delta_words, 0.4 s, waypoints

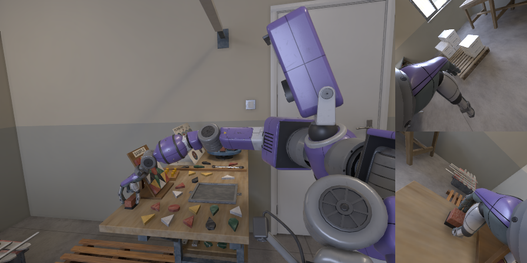R -329 453 1001, 0 100 0, -97 0 25, 52, tips 15 13 125, 24 80 125, 7 80 125, -10 40 66. L 72 322 144, 0 100 0, 53 0 85, 96, tips 15 12 123, 21 -106 124, 4 -106 125, -13 -107 122. Base. Camera 480, -1 15 99, 100 5 0

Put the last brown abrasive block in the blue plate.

R right 0 close 13t500507500i500493500m500492500r500500500 L right 0 B500500500
